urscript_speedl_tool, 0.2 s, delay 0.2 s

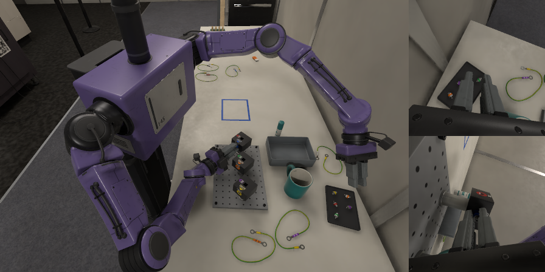R 99 674 558, 75 0 66, -31 -88 35, 11. L 450 588 340, 10 76 -64, -99 1 -16, 17. Base. Camera 756, -2 73 68, 100 3 0

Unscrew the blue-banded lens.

speedl(in_tool([-0.002, 0.000, -0.001, 0.00, 0.00, 0.29]), a=5) # right
rq_move(184) # right
speedl(in_tool([0.000, 0.000, 0.000, 0.00, 0.00, 0.00]), a=5) # left
rq_move(209) # left
set_base([0.000, 0.000, 0.00])
